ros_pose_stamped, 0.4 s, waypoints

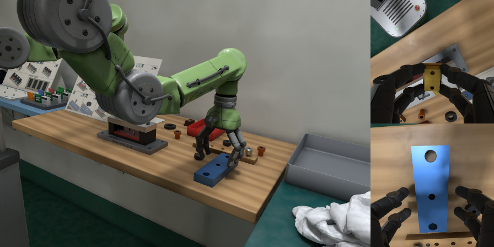R 394 -333 51, 0 0 -100, 21 98 0, 70, tips 19 -43 146, 18 43 147, -18 43 147, -18 -43 147. L 433 42 143, 0 1 -100, 66 75 0, 19, tips 18 17 146, 18 -17 146, -18 -17 146, -18 17 146. Base. Camera -333 -485 388, 89 32 -32, 36 -93 7
right_pose: {position: {x: 0.3943, y: -0.3334, z: 0.0505}, orientation: {x: -0.108, y: -0.994, z: -0.001, w: 0.002}}
right_gripper: {position: 0.0698}
right_thumb: {thumb_x: 0.0187, thumb_y: -0.0428, thumb_z: 0.1463}
right_index: {index_x: 0.0184, index_y: 0.0430, index_z: 0.1466}
right_middle: {middle_x: -0.0184, middle_y: 0.0430, middle_z: 0.1468}
right_ring: {ring_x: -0.0184, ring_y: -0.0430, ring_z: 0.1466}
left_pose: {position: {x: 0.4330, y: 0.0422, z: 0.1434}, orientation: {x: -0.355, y: -0.935, z: -0.004, w: 0.004}}
left_gripper: {position: 0.0186}
left_thumb: {thumb_x: 0.0184, thumb_y: 0.0174, thumb_z: 0.1459}
left_index: {index_x: 0.0184, index_y: -0.0172, index_z: 0.1458}
left_middle: {middle_x: -0.0184, middle_y: -0.0173, middle_z: 0.1460}
left_ring: {ring_x: -0.0184, ring_y: 0.0173, ring_z: 0.1456}
base: {forward: 0.0000, left: 0.0000, turn_left: 0.000}

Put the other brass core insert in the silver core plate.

right_pose: {position: {x: 0.3940, y: -0.3334, z: 0.0503}, orientation: {x: -0.108, y: -0.994, z: -0.001, w: 0.002}}
right_gripper: {position: 0.0695}
right_index: {index_x: 0.0184, index_y: 0.0429, index_z: 0.1466}
right_middle: {middle_x: -0.0184, middle_y: 0.0427, middle_z: 0.1467}
right_ring: {ring_x: -0.0184, ring_y: -0.0435, ring_z: 0.1462}
left_pose: {position: {x: 0.4597, y: -0.0086, z: 0.1500}, orientation: {x: -0.127, y: -0.992, z: -0.001, w: 0.002}}
left_gripper: {position: 0.0037}
left_thumb: {thumb_x: 0.0184, thumb_y: 0.0049, thumb_z: 0.1408}
left_index: {index_x: 0.0184, index_y: 0.0012, index_z: 0.1384}
left_middle: {middle_x: -0.0184, middle_y: 0.0020, middle_z: 0.1380}
left_ring: {ring_x: -0.0184, ring_y: -0.0012, ring_z: 0.1382}
base: {forward: 0.0002, left: 0.0000, turn_left: 0.000}
